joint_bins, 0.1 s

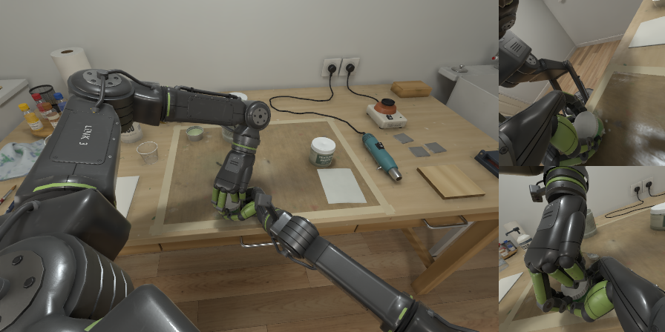R joints 55 -10 -88 71 -148 22 -88, 375 347 801, -34 77 -54, 90 42 3, 30, tips 19 15 125, 14 75 125, 6 45 63, -11 44 56, -22 42 51. L joints 99 58 -117 90 120 -99 -139, 371 350 829, 0 0 -100, 97 23 0, 47, tips 14 -14 124, 25 -76 125, 6 -76 125, -10 -43 56, -22 -42 51. Torso joints 341. Camera 86 55 1316, 58 46 -67, 63 -78 0

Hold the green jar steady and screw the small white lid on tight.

128 128 128 128 128 128 128 40 128 128 128 128 128 128 128 128 128 128 128 128 128 128 128 128 128 128 128 128 128 128 84 128 128 128 128 128 128 128 128 128 128 128 128 128 128 128 128
